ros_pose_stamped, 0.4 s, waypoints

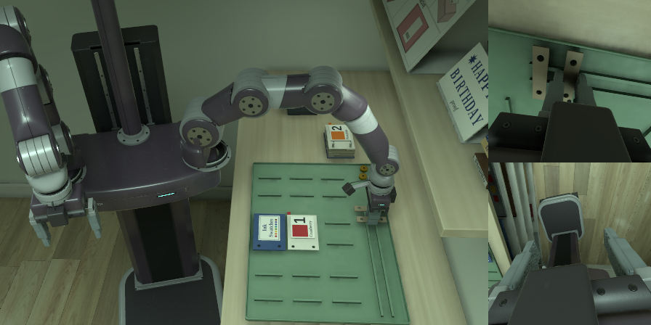R 327 -123 308, 0 0 -100, 0 -100 0, 94. L 193 633 25, -1 -1 -100, 97 -23 0, 19. Base. Camera 1040 132 1122, -72 12 -69, 18 98 -3
right_pose: {position: {x: 0.3268, y: -0.1230, z: 0.3085}, orientation: {x: 1.000, y: 0.000, z: -0.001, w: 0.001}}
right_gripper: {position: 0.0940}
left_pose: {position: {x: 0.1934, y: 0.6330, z: 0.0254}, orientation: {x: 0.783, y: 0.622, z: -0.005, w: 0.002}}
left_gripper: {position: 0.0191}
base: {forward: 0.0000, left: 0.0000, turn_left: 0.000}

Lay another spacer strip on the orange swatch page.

right_pose: {position: {x: 0.3270, y: -0.1229, z: 0.3084}, orientation: {x: 1.000, y: 0.000, z: -0.001, w: 0.001}}
left_pose: {position: {x: 0.1932, y: 0.6332, z: 0.0323}, orientation: {x: 0.783, y: 0.622, z: -0.002, w: 0.001}}
left_gripper: {position: 0.0163}
base: {forward: -0.0003, left: 0.0000, turn_left: 0.000}
